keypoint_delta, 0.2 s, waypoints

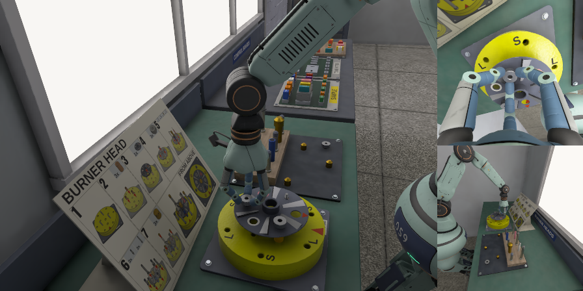R 37 481 580, 0 100 0, 95 0 31, 22, tips 0 -19 146, 16 10 146, -18 9 146. Base. Camera 1448, -3 51 86, 100 5 0

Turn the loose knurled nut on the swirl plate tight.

R500500499496500499505500503t500497500i503502500m497501500 B500500500
